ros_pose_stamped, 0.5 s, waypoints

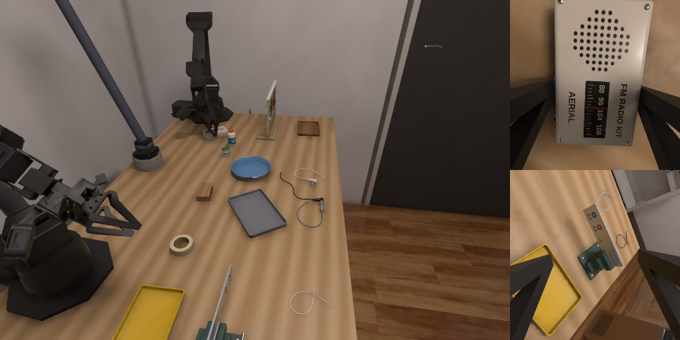R 291 -473 197, 77 11 -62, 62 -34 71, 66. L 147 260 22, 14 11 -98, 63 -78 0, 59. Camera 598 -774 558, -21 81 -55, 97 24 -2
right_pose: {position: {x: 0.2909, y: -0.4734, z: 0.1973}, orientation: {x: 0.724, y: 0.537, z: 0.382, w: 0.207}}
right_gripper: {position: 0.0660}
left_pose: {position: {x: 0.1471, y: 0.2598, z: 0.0223}, orientation: {x: -0.940, y: -0.330, z: -0.082, w: 0.029}}
left_gripper: {position: 0.0587}

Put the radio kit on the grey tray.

right_pose: {position: {x: 0.2936, y: -0.4606, z: 0.1992}, orientation: {x: 0.678, y: 0.607, z: 0.351, w: 0.222}}
left_pose: {position: {x: 0.1472, y: 0.2607, z: 0.0382}, orientation: {x: -0.939, y: -0.331, z: -0.083, w: 0.033}}
left_gripper: {position: 0.0487}
